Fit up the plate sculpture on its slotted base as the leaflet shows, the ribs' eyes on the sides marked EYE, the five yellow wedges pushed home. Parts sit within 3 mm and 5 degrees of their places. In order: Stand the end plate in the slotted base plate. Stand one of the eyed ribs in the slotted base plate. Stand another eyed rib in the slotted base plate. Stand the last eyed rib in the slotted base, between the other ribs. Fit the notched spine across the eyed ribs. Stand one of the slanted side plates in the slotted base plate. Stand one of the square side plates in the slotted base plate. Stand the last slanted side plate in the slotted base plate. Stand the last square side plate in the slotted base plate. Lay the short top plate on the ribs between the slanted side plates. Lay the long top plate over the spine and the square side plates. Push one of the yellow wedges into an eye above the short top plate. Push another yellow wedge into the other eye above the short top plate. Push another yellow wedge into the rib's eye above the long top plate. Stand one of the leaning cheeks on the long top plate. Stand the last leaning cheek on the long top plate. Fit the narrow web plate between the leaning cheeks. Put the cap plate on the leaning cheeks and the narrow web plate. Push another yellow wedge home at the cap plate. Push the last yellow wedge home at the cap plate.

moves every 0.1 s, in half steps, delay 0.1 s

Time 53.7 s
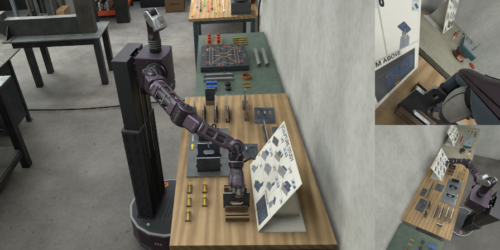C534 R533790541500600500495500400000t512532604i520544606m505545605r492533553l483533548e478718592

Rr500500498l501499498
Ri492475485l501499498
hold
hold
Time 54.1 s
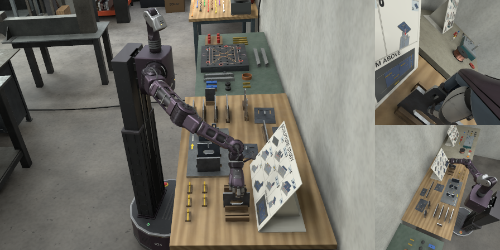C534 R533790541500600500495500400000t513532604i521544606m505545605r492533551l483532546e478718592

hold
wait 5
R497478503
R497456503
R497430503
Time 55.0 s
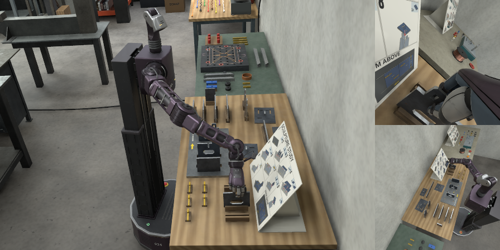C534 R533785541500600500495500400000t513532604i521544606m505545605r492533551l483532546e476716591

R499412504
R499386504500498500500
R499374507500496500500
R500380520501482501500e463444487
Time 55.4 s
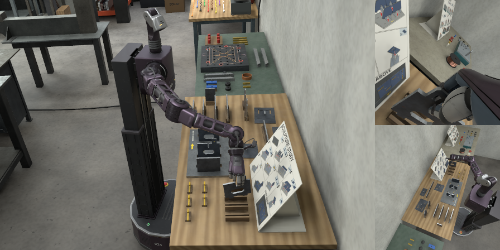C534 R533766542500600500496500400000t511532604i521543606m505546606r492533551l483532546e471706588

R501396534500466503500e459448485
R501424542500456503500
R499450547499452501500
R500476550499450501500
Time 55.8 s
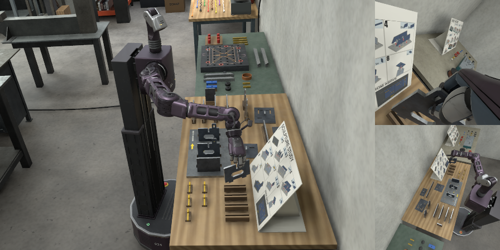C534 R534750550499600499527499404000t511532604i521543606m505546606r492533551l483532546e462699585

R501488551499450501500
R498496551499450501500
R497496552499450501500
R494496555499450501500
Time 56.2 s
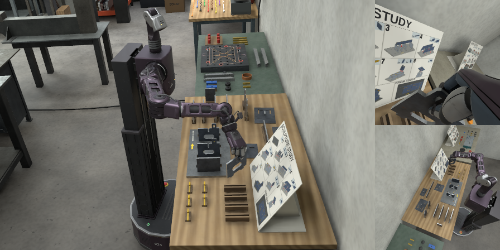C534 R534750558498600497555499417000t511532604i521543606m505546606r492533551l483532546e453700583

R493496557499450501500
R493496557499452501500
R491494555499452501500
R490496557497450500500
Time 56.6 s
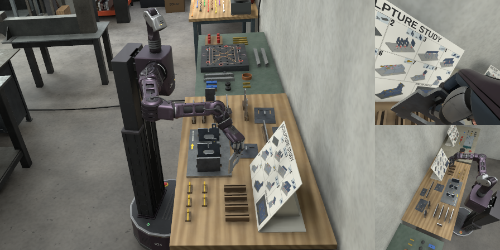C534 R533750569499600496580498440000t511532604i521543606m505546606r492533551l483532546e447702582

R488496558497450500500
R487496560499450501500
R486496561499450501500
R484496563499450499500
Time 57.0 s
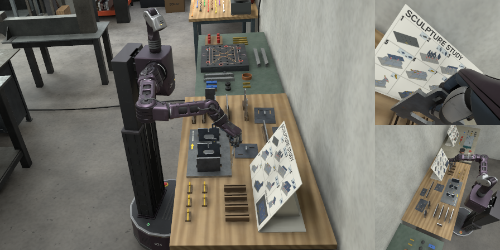C534 R530750582501600493597498476000t511532604i521543606m505546606r492533551l483532546e441703582

R483496564499450499500
R481496565497450500500
R480498564497450500500
R480496564499450499500
